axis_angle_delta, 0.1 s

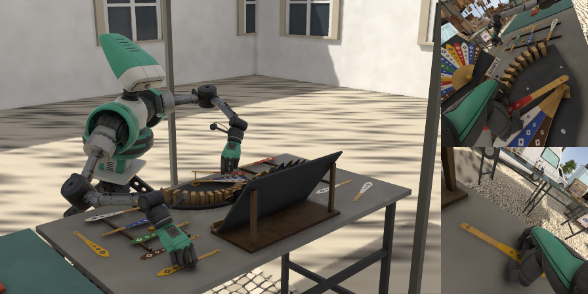R 441 -644 -4, 11 10 -99, 76 -64 2, 17, tips 17 24 107, 17 69 107, 6 43 74, -10 40 66, -21 39 59. L 455 -14 67, -15 -2 -99, 2 100 -2, 8, tips 18 -30 106, 18 -63 108, 6 -43 69, -10 -41 61, -21 -40 55. Base. Camera 778 -1952 757, -16 95 -28, 99 17 -1

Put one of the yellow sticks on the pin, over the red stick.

right position: 0.0 0.0 -0.1; thumb: 0.1 0.0 0.1; index: 0.0 0.0 0.0; middle: 0.0 0.0 0.0; ring: 0.0 0.0 -0.1; little: 0.0 0.0 0.0
left position: -0.1 0.1 -0.1; gripper: 0.5; thumb: 0.0 -0.2 -0.1; index: 0.0 0.3 -0.1; middle: 0.0 0.0 0.1; ring: 0.0 0.0 0.0; little: 0.0 0.0 0.0
base: 0.0 0.0 0.0
